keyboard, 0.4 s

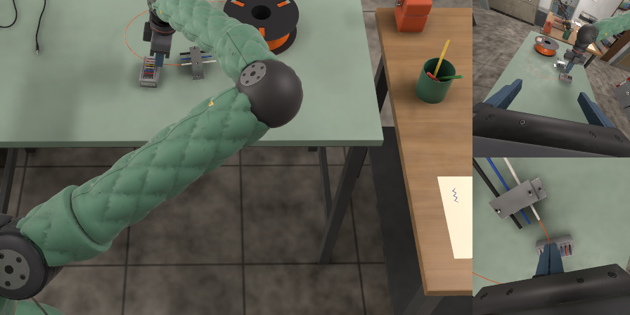R -164 1313 1132, -15 99 -2, -4 -3 -100, 1. L -461 1141 1272, 89 45 -8, -3 -12 -99, 110. Camera 2166, 2 84 54, 100 -2 0

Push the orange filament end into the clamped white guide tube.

R> d17 f4 i1 q3 l1 z3
